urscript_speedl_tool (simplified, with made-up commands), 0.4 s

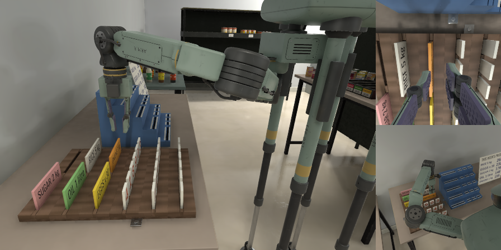R -200 283 668, 0 100 0, 100 0 6, 24. Base. Camera 400, 1 38 92, 100 -3 0

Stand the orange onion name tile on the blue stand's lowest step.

speedl(in_tool([0.003, -0.034, 0.164, 0.00, 0.00, 0.00]), a=5)
rq_move(205)
set_base([0.000, 0.000, 0.000])
